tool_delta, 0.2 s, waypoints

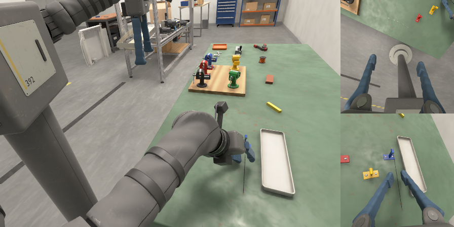R 185 413 375, 61 70 36, 78 -49 -39, 22. L -96 169 615, 0 100 0, -7 0 -100, 124. Camera 449, -4 55 83, 100 7 0

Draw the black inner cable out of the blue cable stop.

R501500513500500500500 L500500500
